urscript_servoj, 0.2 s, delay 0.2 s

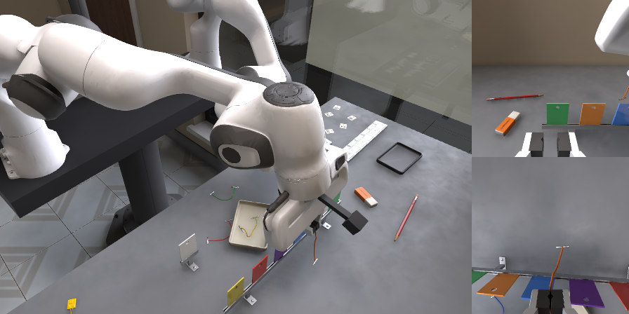R joints -1 64 29 47 -25 59 -156, 879 -167 932, 22 12 -97, -5 -99 -13, 1. L joints 37 42 -6 97 -141 50 -21, 755 6 922, 100 -6 -6, -6 -100 0, 12. Camera 1052 -576 1458, -51 57 -65, 75 66 0
servoj([-0.0169, 1.1157, 0.5100, 0.8289, -0.4391, 1.0324, -2.7185]) # right
rq_move(250) # right
servoj([0.6489, 0.7342, -0.1109, 1.6976, -2.4612, 0.8687, -0.3637]) # left
rq_move(217) # left

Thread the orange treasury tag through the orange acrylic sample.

servoj([0.0414, 1.1703, 0.5439, 0.8101, -0.4154, 0.8928, -2.6693]) # right
rq_move(254) # right
servoj([0.6590, 0.9575, -0.0762, 1.3911, -2.3792, 0.8583, -0.4672]) # left
